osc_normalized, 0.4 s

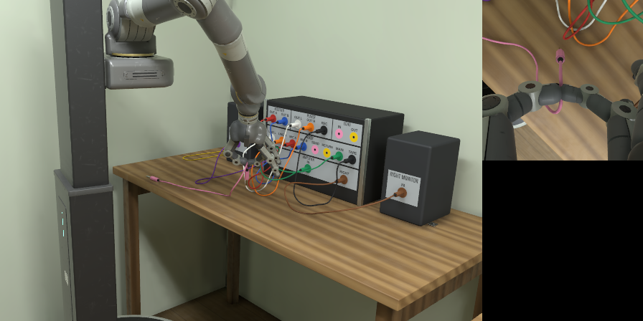R 396 -111 135, 22 34 -91, 84 -55 -1, 0, tips 0 -13 157, 30 95 176, 0 5 160, -30 95 177. Camera -419 -1528 599, 47 84 -27, 88 -48 3

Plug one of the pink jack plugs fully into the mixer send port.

[-0.041, -0.241, -0.240, -0.038, -0.014, -0.140, 1.00, 0.000, 0.034, -0.026, 0.000, 0.000, 0.000, 0.000, -0.049, -0.051, 0.000, 0.000, 0.000]
